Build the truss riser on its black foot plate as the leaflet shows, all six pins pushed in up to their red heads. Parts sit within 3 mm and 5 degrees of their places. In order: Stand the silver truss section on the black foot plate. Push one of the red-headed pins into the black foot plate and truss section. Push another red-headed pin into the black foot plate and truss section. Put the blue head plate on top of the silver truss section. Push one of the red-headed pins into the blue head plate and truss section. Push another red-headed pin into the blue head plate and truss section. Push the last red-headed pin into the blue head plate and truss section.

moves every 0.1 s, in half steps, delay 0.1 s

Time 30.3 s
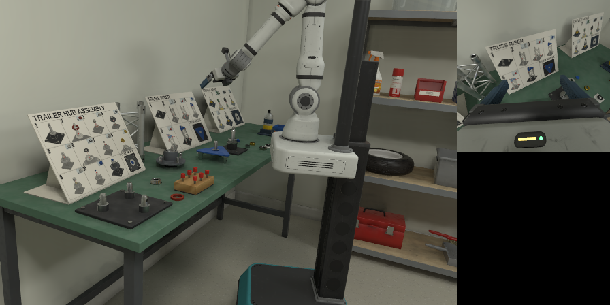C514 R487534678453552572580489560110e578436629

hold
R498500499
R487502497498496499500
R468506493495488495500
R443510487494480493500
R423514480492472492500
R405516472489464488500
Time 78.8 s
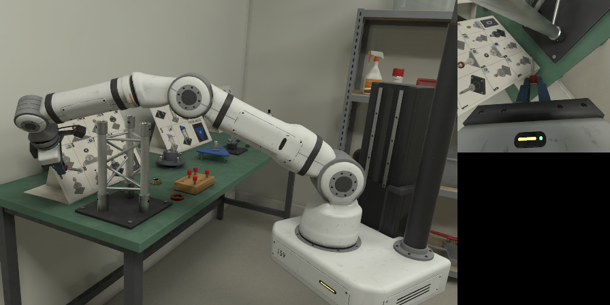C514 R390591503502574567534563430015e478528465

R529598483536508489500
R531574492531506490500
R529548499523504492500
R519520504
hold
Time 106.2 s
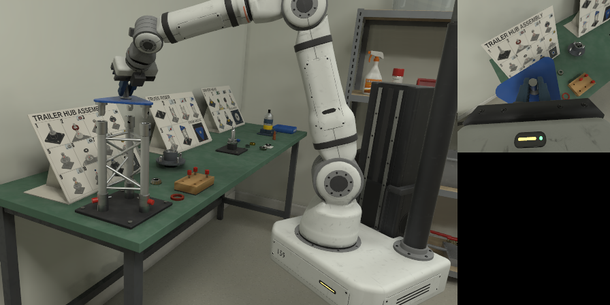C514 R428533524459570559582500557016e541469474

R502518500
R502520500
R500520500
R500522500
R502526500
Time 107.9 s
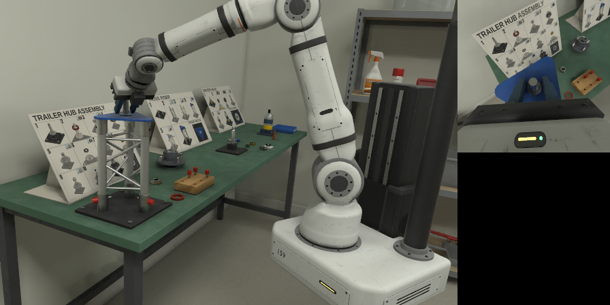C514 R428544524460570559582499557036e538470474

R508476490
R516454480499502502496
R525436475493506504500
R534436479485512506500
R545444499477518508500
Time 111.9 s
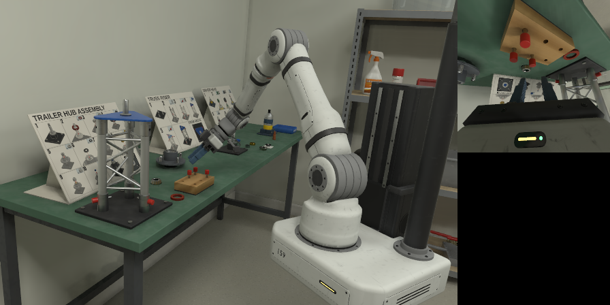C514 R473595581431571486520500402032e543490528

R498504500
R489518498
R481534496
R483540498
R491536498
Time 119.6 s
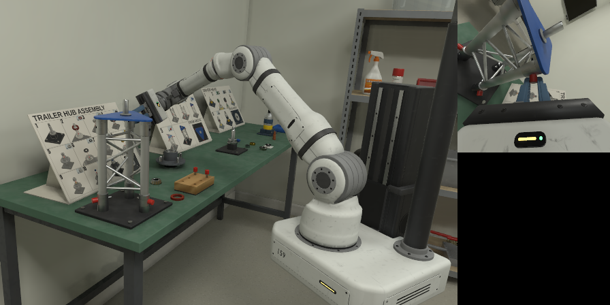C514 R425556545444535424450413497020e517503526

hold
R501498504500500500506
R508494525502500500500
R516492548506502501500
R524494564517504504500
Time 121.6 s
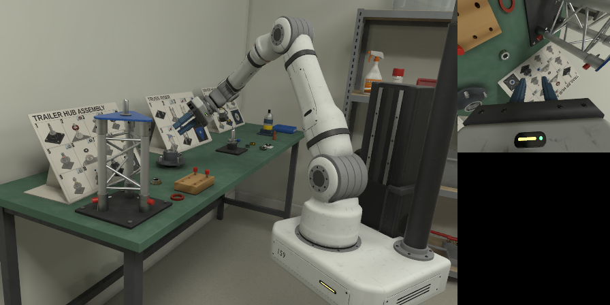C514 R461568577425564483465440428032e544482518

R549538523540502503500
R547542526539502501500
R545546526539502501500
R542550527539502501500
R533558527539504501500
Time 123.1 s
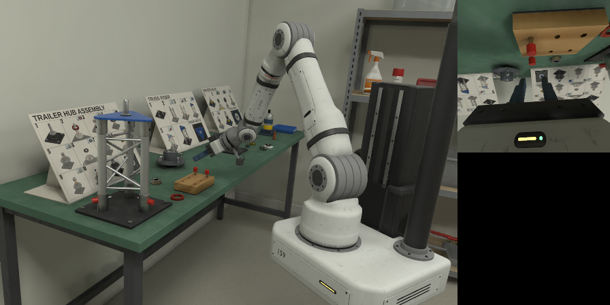C514 R477597591424557531462500408032e543488526

R493536504
R500532500
R500528500
R500518500
R500506500
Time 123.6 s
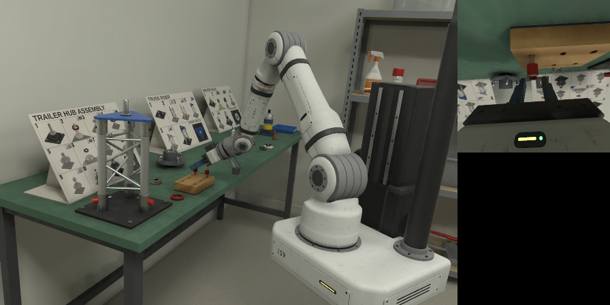C514 R475605592424557531462500408032e541492530

hold
R500500500500500500468
hold
hold
hold
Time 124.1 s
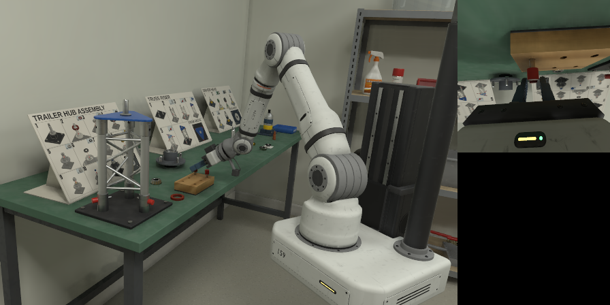C514 R475606592424557531462500408017e541492531

hold
hold
R500496500
R500480500
R500460500
R500448500
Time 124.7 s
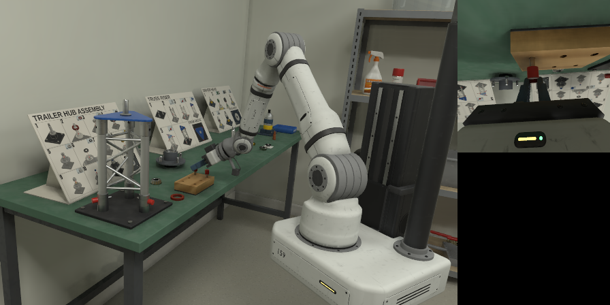C514 R475605592424557531462500408014e541492530

R500450500
R498468500
hold
hold
R500500500
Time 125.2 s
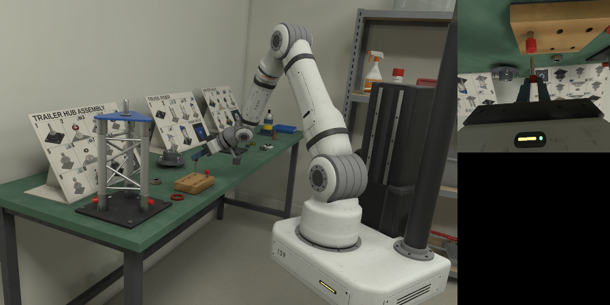C514 R475596592424557531462500408014e544487525

R500496498
R492476492501496494500
R480454484501492485500
R465428476503488479500
R456418470505486476500
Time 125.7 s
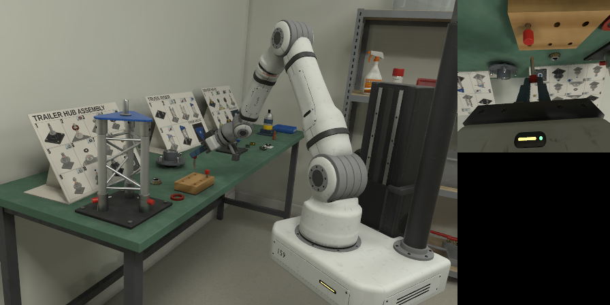C514 R473590590427562529465503406014e544482518

R446412464509486477500
R443414460511488479500
R440416457514488480500
R438416457514490482500
R435420454515490484500
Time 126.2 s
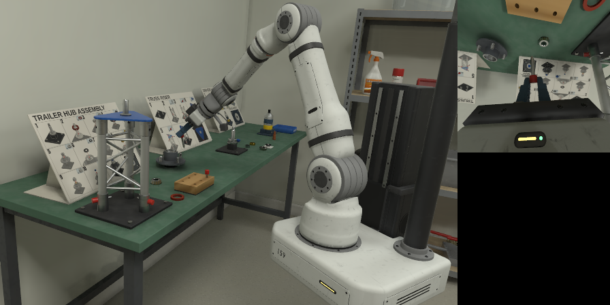C514 R459568580437572527478517404014e544474502

R435422452515490484500
R434426448515490484500
R434430448517492484500
R431434445519492483500
R431436445520494481500
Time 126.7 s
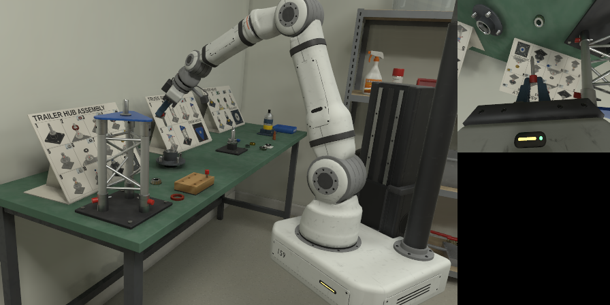C514 R442549568445577533490533406014e541472492

R431438443520496481500
R428442441522498480500
R427450437524500482500
R425458436528502481500
R424470432528502481500
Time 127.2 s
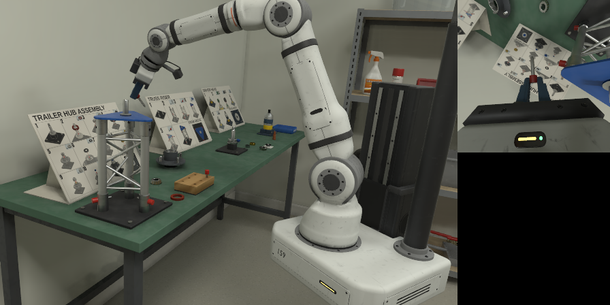C514 R425535554456578545499550413014e533474487

R425482428528504479500
R426500425526504479500
R428512423526504479500
R432528422526504481500
R437538421526504481500
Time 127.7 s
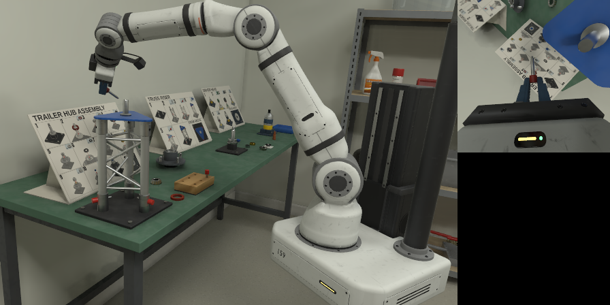C514 R405533534473570566509570429014e510486478

R446548421524504482500
R454554423524504482500
R467560422526506479500
R477562421525508477500
R495560427525512475500
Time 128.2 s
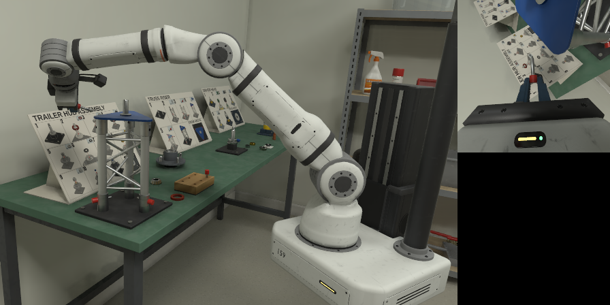C514 R393546513487557581519582446014e491504466

R510552438525516475500
R523536457522516480500
R527522477517514486500
R523508494508508492500
R510504500
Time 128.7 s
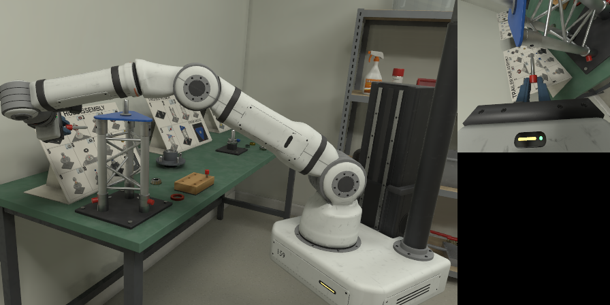C514 R396556502506541591528587459015e484516458

hold
hold
hold
R508496506501500498500
R515496513501498498500
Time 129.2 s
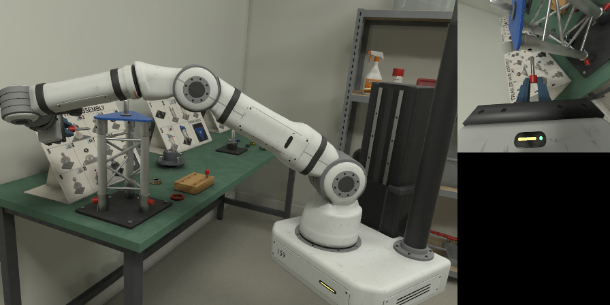C514 R397556502507541591529587459014e484516459

R518496516501498498500
R518498514
R515500513
R515500511
R510498508
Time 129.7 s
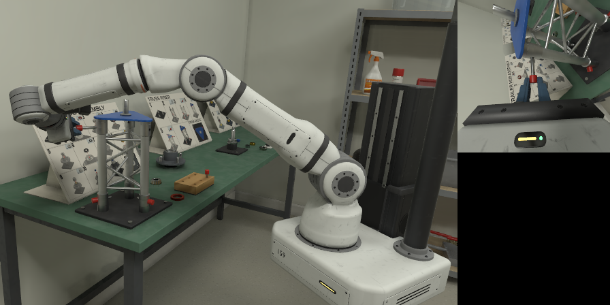C514 R401556505506540591530587460014e487511460

hold
hold
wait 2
R512500507
R523500517
R530498522
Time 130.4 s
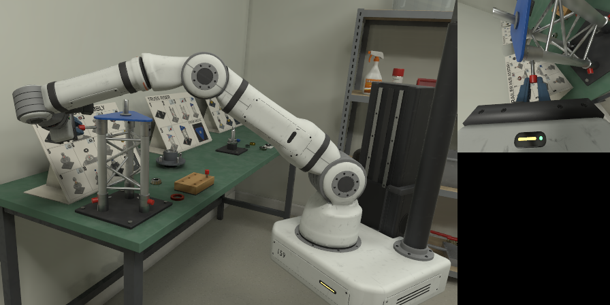C514 R403556507506540591530587460014e490507461

R528498520
R520500516
R513500511
R505498505
R503500503500500500514
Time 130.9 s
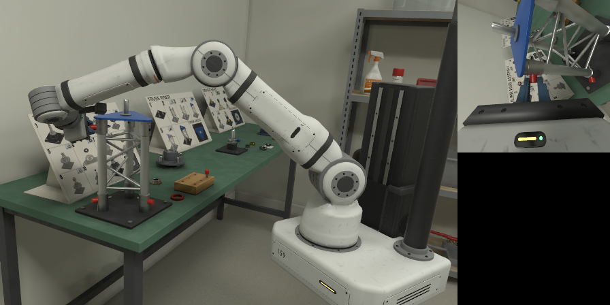C514 R409555510506540591530586460015e493502463

R503500503500500500512
hold
R500500500
R497498497500500500506
R487492479
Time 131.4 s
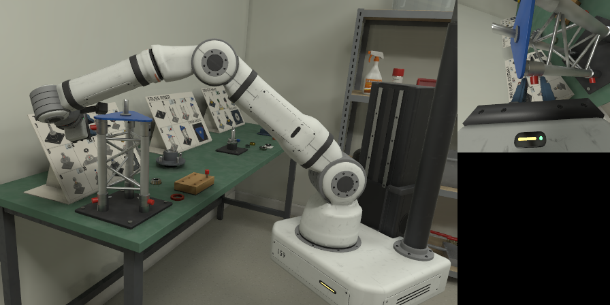C514 R409555511506540591530586460027e493502463

R475486455501504504500
R468472429505510511500
R475456422507516519500
R509434442506520523500
R547422474506522525500
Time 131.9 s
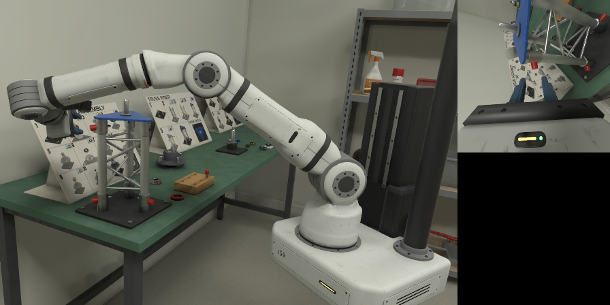C514 R403550498509539592521589460033e489510457

R577422510507522527500
R589436534505522530500
R593452552503524530500
R597460559501524529500
R596470563499522529500
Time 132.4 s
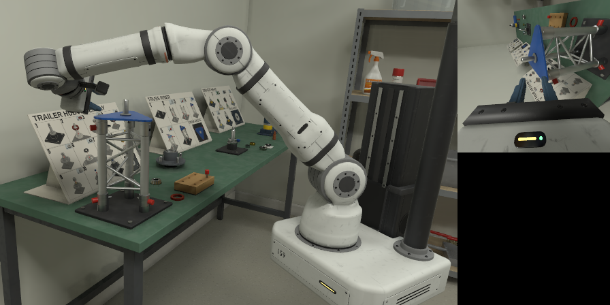C514 R421533501517538591491592463033e501494459

R592476566499522531500
R591484570499522531500
R589492571497520532500
R590500573496518534500
R588504575496518534500
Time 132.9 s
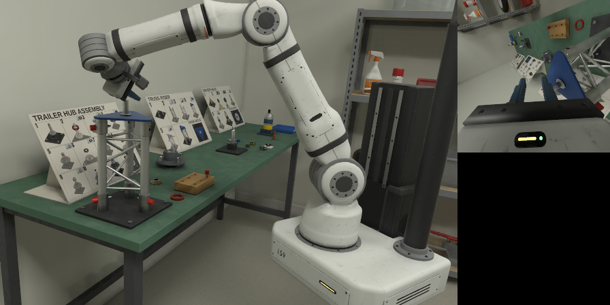C514 R444528518523544587460585467033e521478468

R582514577496516534500
R579522578496516534500
R575532579496514534500
R571540580496514534500
R564552577496514534500
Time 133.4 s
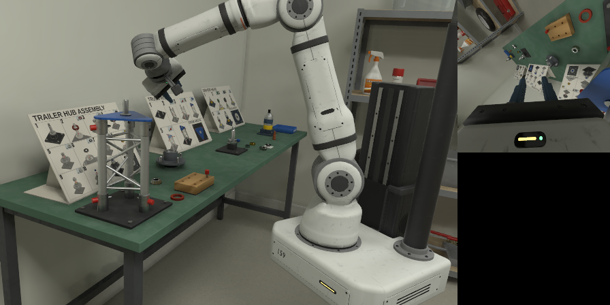C514 R465532538520554582432568472033e540470474

R558560577498514535500
R551570574498514535500
R544576572498514533500
R537584569497514532500
R533588566499516531500
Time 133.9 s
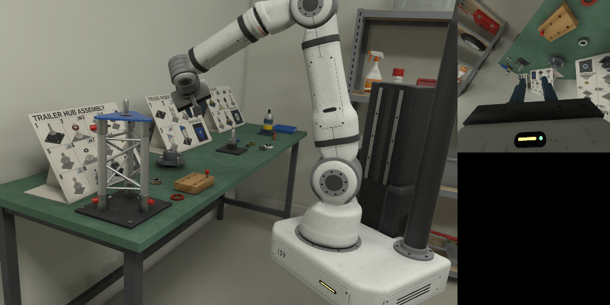C514 R481551559512561578410540482033e547468480

R526594564499516531500
R521596561501516531500
R516600558501518529500
R512600557501518529500
R509600553500518527500
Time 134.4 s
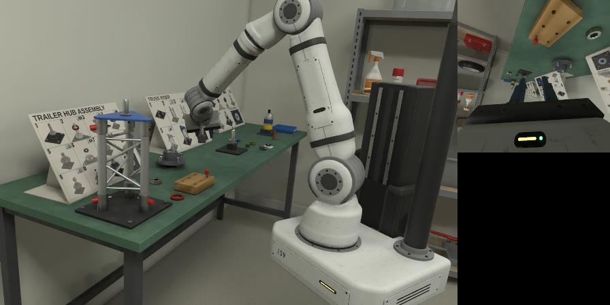C514 R487575574507564577401515497033e537474493

R508594550501518522500
R504578540501512514500
R501558529500506508500
R499530515
R501510506
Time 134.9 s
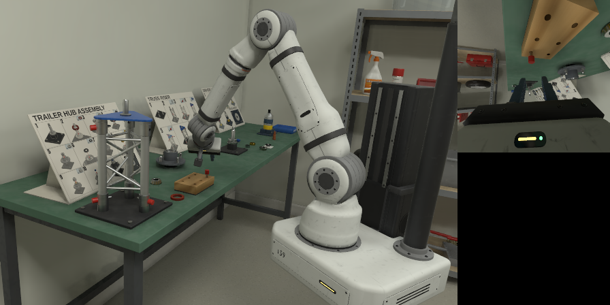C514 R488595585506565576400500508033e527482505

R500500500500500500500
hold
hold
R503516514
R507532527
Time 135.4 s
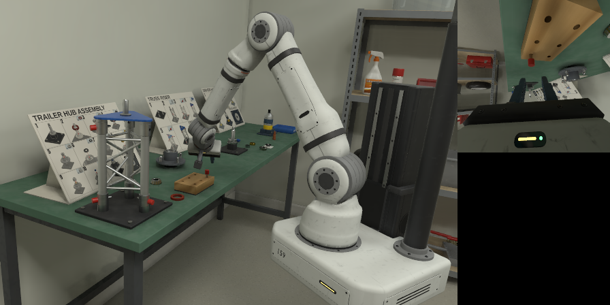C514 R489596586506564576400500508033e527483506

R506542525
R502538510
R500532500
R500530500
R500518500
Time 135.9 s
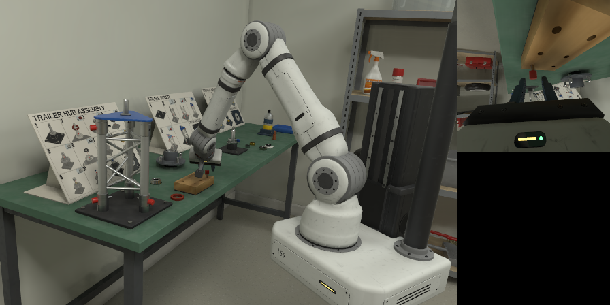C514 R489605589506565576400500508033e523489511

hold
R500500500
R500500500500500500468
hold
hold
hold
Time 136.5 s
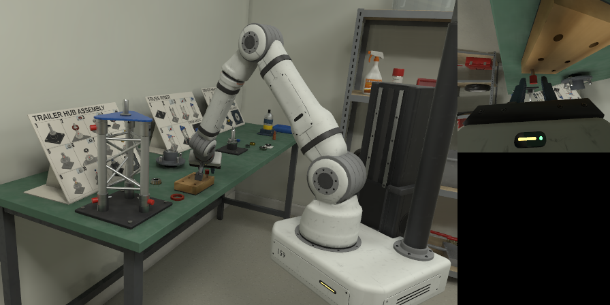C514 R489607589506565576400500508022e522489512

hold
hold
R500496500
R500478500
R500460500
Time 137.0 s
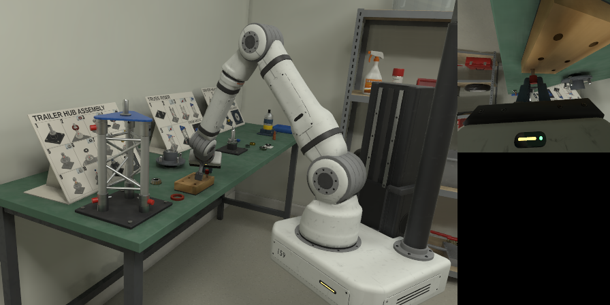C514 R489605589506565576400500508014e523488511

R500448500
R500450500
R500468500
hold
hold
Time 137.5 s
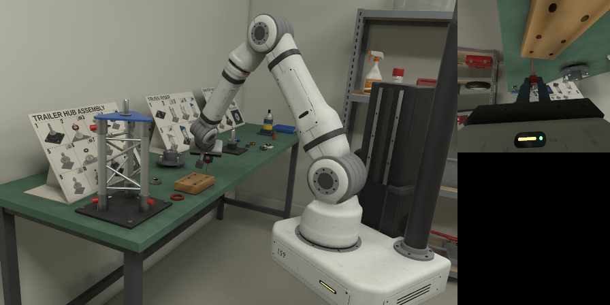C514 R489596589506565576400500508014e528483507

hold
R501476498494512508500
R502454493487522515500
R501442485485528522500
R498448476483530523500
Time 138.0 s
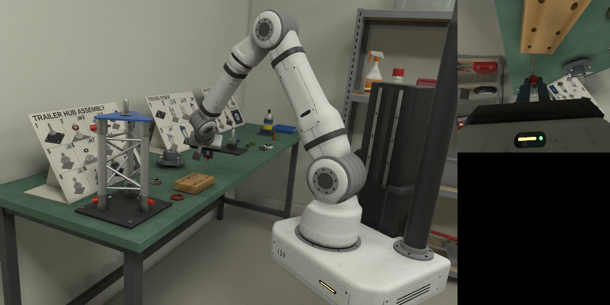C514 R490589587509570571402492521014e532480504

R493456465483530523500
R493462456483530523500
R492470450483528523500
R490476451481528523500
R490478449481528523500
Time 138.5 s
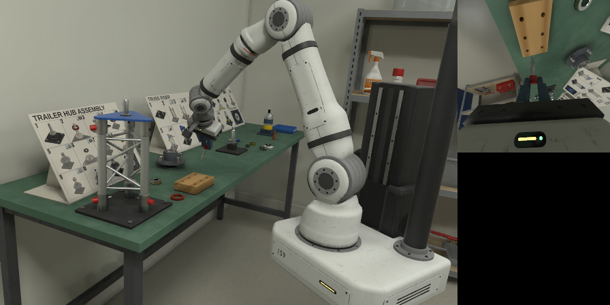C514 R488580577511582556414479547014e538474496

R490480449481528525500
R488482449481528525500
R488484449481528525500
R486484450481526525500
R488486449481526525500
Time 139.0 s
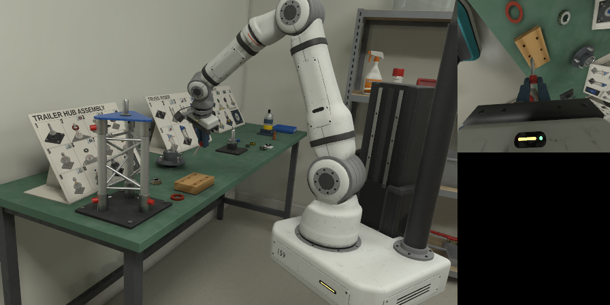C514 R485575563503591541435471570014e544471491

R486486450481526525500
R486486452481526525500
R486484450481526525500
R486484450481526525500
R484486450481526525500
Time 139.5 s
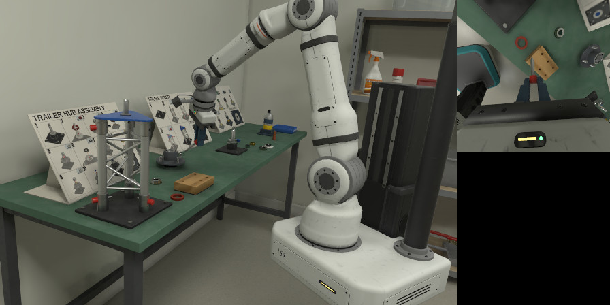C514 R481571551491596526460472587014e550468485

R484486452479526526500
R484486452479526526500
R484484452482526527500
R484484450482524527500
R484484450481524525500
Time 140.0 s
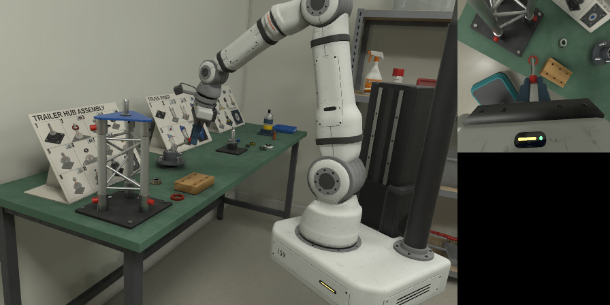C514 R477568538473595515487481597014e557466480

R482484451479526526500
R482484451479526526500
R484484450479526526500
R484484450479524526500
R481484449479524526500
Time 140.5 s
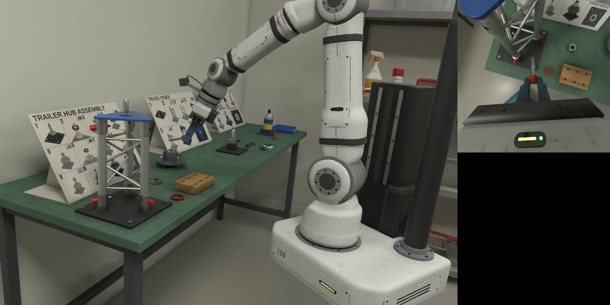C514 R473564527457590507510497599014e562465475

R481482447479526524500
R481482447479526524500
R481480447479526524500
R480482445479524524500
R479480446479524524500
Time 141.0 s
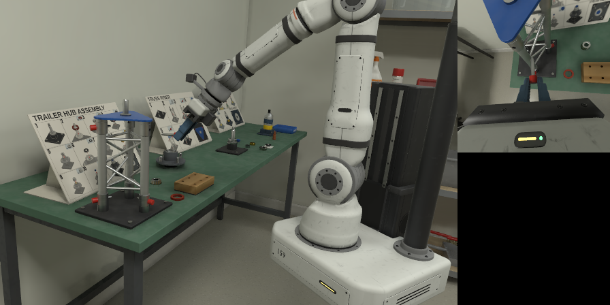C514 R468560514440580504531519593014e570464469

R477484454482520519500
R476488469485516514500
R482494484492508508500
hold
R500498498
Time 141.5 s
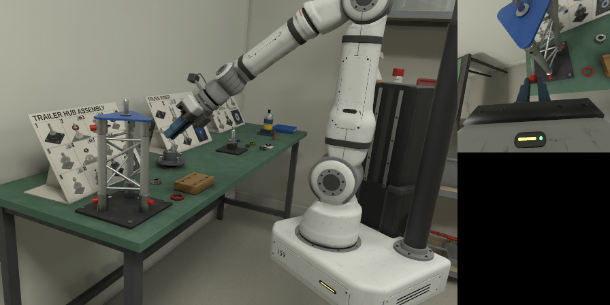C514 R463557505431572504540534585014e574464467

hold
R498500500
R493500504
R485498508498500499500
R483498508
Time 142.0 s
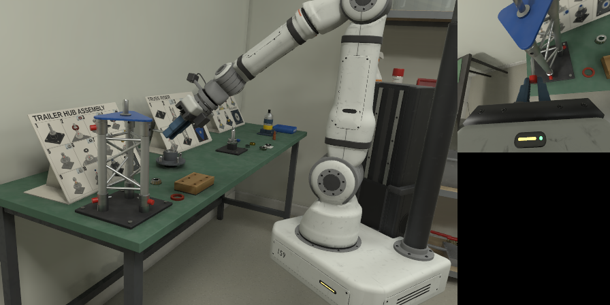C514 R462557506431572503540534585014e572464468

R483500508
R485500506
R485500506
R491500504
hold
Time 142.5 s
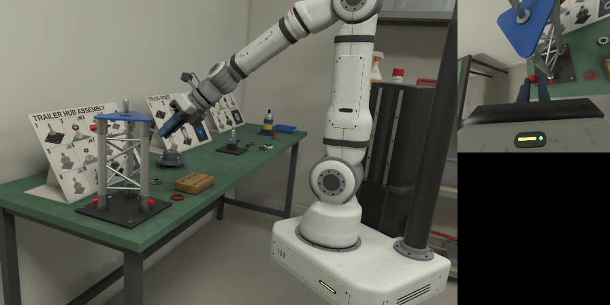C514 R458557507432573503540535585014e569464470

hold
hold
R487500507
R474500512
R467500516
R468500514
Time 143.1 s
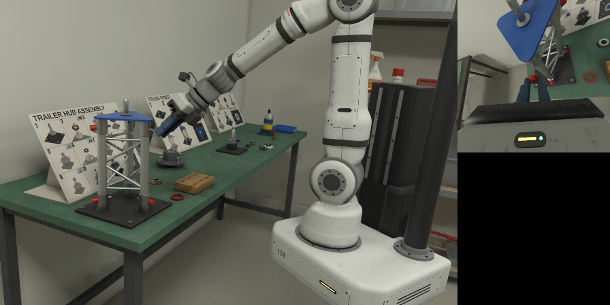C514 R455557509432573503540535585014e565465472

R478498510
R485500508
R495500503
R498500500500500500515
R498500500500500500512
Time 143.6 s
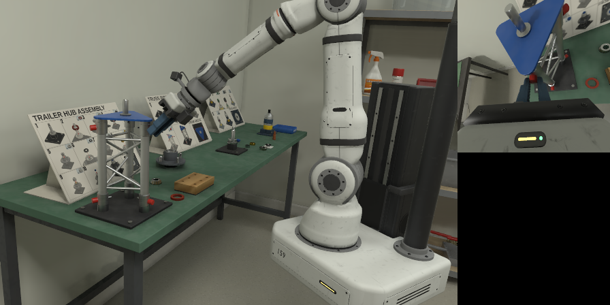C514 R451557511431573503540535585014e561465473

hold
hold
R504498499
R521490495
R539478491500500500540
